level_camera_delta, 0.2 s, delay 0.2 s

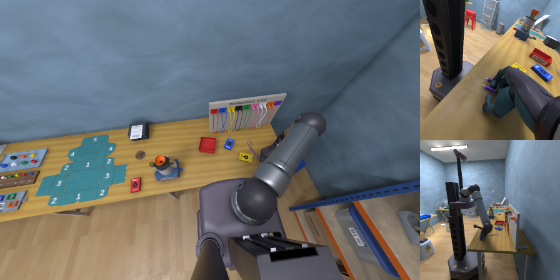R 380 901 358, 0 94 -34, -96 -10 -27, 10, tips 17 29 106, 18 65 108, 6 43 74, -10 40 66, -21 39 60. Base. Camera 902, 0 86 51, 100 0 0

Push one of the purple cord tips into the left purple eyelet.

R515507510503500489501t500500500i500500501m500500499r500500499l500500500 B500500500
